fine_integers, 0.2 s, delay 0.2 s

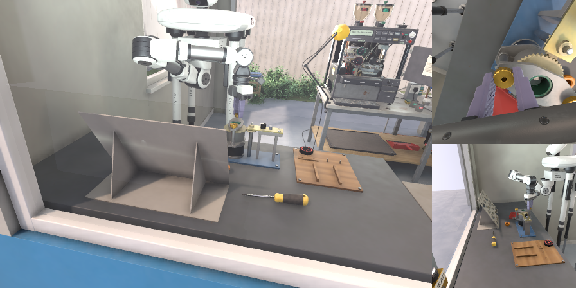R 462 242 169, 1 0 -100, 77 63 0, 25. Base. Camera 1499 366 517, -89 -18 -43, -22 97 4
46199,24156,16860,13442,28319,24,2524,0,0,0

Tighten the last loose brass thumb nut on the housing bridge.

46095,24206,16860,7172,30582,48,4024,-2,7,-2
